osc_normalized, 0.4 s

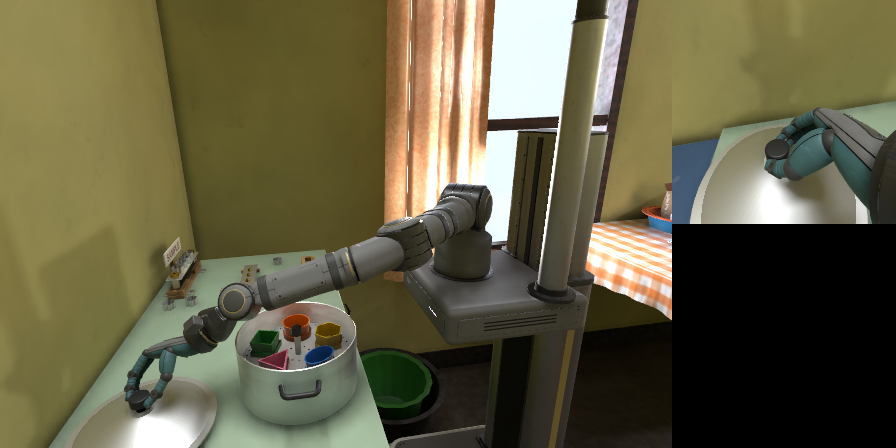R 732 243 62, 39 60 -69, 84 -55 -1, 26, tips 13 20 104, 18 59 105, 3 59 105. Base. Camera 468 776 493, -13 -95 -29, -99 14 -4

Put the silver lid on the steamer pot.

[-0.003, 0.002, 0.142, 0.000, 0.000, 0.000, 0.75, 0.000, 0.003, 0.004, -0.003, -0.010, -0.002, 0.003, -0.021, -0.007, 0.000, 0.000, 0.000]
